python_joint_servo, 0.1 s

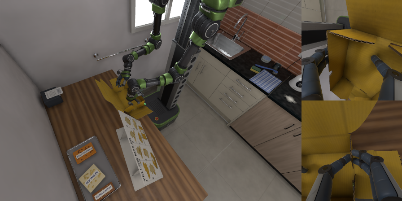R joints -15 -11 107 39 -55 81, 523 -67 921, 62 2 -78, -2 -100 -4, 0, tips 0 -8 144, 12 7 146, -12 7 146. L joints -11 8 90 1 -87 -162, 457 118 888, -49 -12 -86, 86 6 -50, 96, tips 0 57 146, 12 -56 147, -12 -57 147. Torso joints 730. Base. Camera 831 674 1834, -40 -42 -81, -81 57 11
right.servo_j([-0.257, -0.186, 1.860, 0.677, -0.957, 1.416])
right.gripper.move(0.000)
right.move_thumb(0.000, -0.008, 0.144)
right.move_index(0.012, 0.007, 0.146)
right.move_middle(-0.012, 0.007, 0.146)
left.servo_j([-0.186, 0.135, 1.578, 0.019, -1.525, -2.834])
left.gripper.move(0.096)
left.move_thumb(0.000, 0.057, 0.146)
left.move_index(0.012, -0.056, 0.147)
left.move_middle(-0.012, -0.057, 0.147)
torso.move(0.730)
base.move(0.000, 0.000, 0.000)

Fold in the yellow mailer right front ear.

right.servo_j([-0.302, -0.293, 1.838, 0.790, -0.695, 1.159])
right.move_thumb(0.000, 0.002, 0.139)
right.move_index(0.012, -0.001, 0.142)
right.move_middle(-0.012, -0.002, 0.142)
left.servo_j([-0.183, 0.146, 1.542, 0.028, -1.538, -2.833])
left.gripper.move(0.098)
left.move_thumb(0.000, 0.060, 0.146)
left.move_index(0.012, -0.055, 0.147)
left.move_middle(-0.012, -0.055, 0.148)
